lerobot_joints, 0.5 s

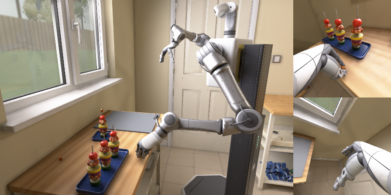R joints 91 50 -58 111 -111 96 -104, 559 -59 429, 0 0 -100, 100 0 0, 104, tips 9 -10 133, 25 112 135, 7 113 135, -11 113 131. L joints -44 15 21 122 -2 -53 86, 198 612 22, 42 -2 -91, -4 -100 0, 4, tips 16 -34 134, 17 -60 136, 7 -47 75, -11 -43 67. Torso joints 787. Base. Camera -397 1192 536, 67 -70 -26, -73 -69 -1
{"right_j1.pos": 90.8, "right_j2.pos": 50.3, "right_j3.pos": -58.2, "right_j4.pos": 110.8, "right_j5.pos": -110.9, "right_j6.pos": 95.6, "right_j7.pos": -103.7, "right_grip.pos": 100, "right_thumb_x.pos": 8.8, "right_thumb_y.pos": -10.0, "right_thumb_z.pos": 133.1, "right_index_x.pos": 24.9, "right_index_y.pos": 112.2, "right_index_z.pos": 134.9, "right_middle_x.pos": 6.5, "right_middle_y.pos": 112.7, "right_middle_z.pos": 135.3, "right_ring_x.pos": -11.4, "right_ring_y.pos": 113.1, "right_ring_z.pos": 131.3, "left_j1.pos": -44.0, "left_j2.pos": 14.7, "left_j3.pos": 21.2, "left_j4.pos": 122.2, "left_j5.pos": -2.0, "left_j6.pos": -52.9, "left_j7.pos": 86.5, "left_grip.pos": 4, "left_thumb_x.pos": 15.8, "left_thumb_y.pos": -33.8, "left_thumb_z.pos": 134.2, "left_index_x.pos": 17.3, "left_index_y.pos": -60.4, "left_index_z.pos": 136.0, "left_middle_x.pos": 6.6, "left_middle_y.pos": -47.4, "left_middle_z.pos": 74.8, "left_ring_x.pos": -10.6, "left_ring_y.pos": -43.3, "left_ring_z.pos": 66.7, "t1.pos": 787.3, "forward.pos": 0.0, "left.pos": 0.0, "turn_left.pos": 0.0}

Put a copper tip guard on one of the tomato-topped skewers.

{"right_j1.pos": 90.9, "right_j2.pos": 50.2, "right_j3.pos": -58.2, "right_j4.pos": 110.7, "right_j5.pos": -110.9, "right_j6.pos": 95.6, "right_j7.pos": -103.7, "right_grip.pos": 100, "right_thumb_x.pos": 8.8, "right_thumb_y.pos": -9.9, "right_thumb_z.pos": 133.1, "right_index_x.pos": 24.9, "right_index_y.pos": 112.2, "right_index_z.pos": 134.9, "right_middle_x.pos": 6.5, "right_middle_y.pos": 112.7, "right_middle_z.pos": 135.4, "right_ring_x.pos": -11.4, "right_ring_y.pos": 113.0, "right_ring_z.pos": 131.4, "left_j1.pos": -44.8, "left_j2.pos": 23.0, "left_j3.pos": 28.6, "left_j4.pos": 127.6, "left_j5.pos": 7.0, "left_j6.pos": -63.6, "left_j7.pos": 89.8, "left_grip.pos": 0, "left_thumb_x.pos": 16.2, "left_thumb_y.pos": -39.3, "left_thumb_z.pos": 133.1, "left_index_x.pos": 18.0, "left_index_y.pos": -54.9, "left_index_z.pos": 134.2, "left_middle_x.pos": 6.6, "left_middle_y.pos": -47.3, "left_middle_z.pos": 72.4, "left_ring_x.pos": -10.6, "left_ring_y.pos": -44.3, "left_ring_z.pos": 65.3, "t1.pos": 787.1, "forward.pos": 0.0, "left.pos": 0.0, "turn_left.pos": 0.0}
